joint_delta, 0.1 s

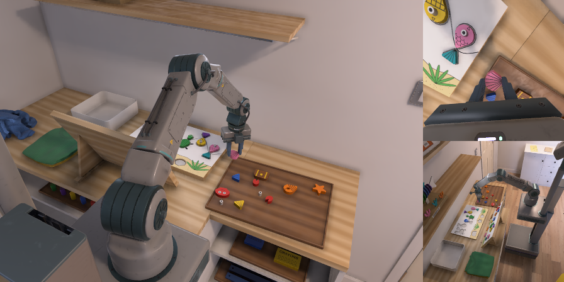R joints -11 60 -17 78 21 45 -53, 674 11 76, 0 0 -100, 65 -76 1, 36. Torso joints 612. Base. Camera -261 -325 861, 73 34 -59, 44 -90 2

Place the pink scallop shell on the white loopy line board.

R453489465532543494656490 B500500500
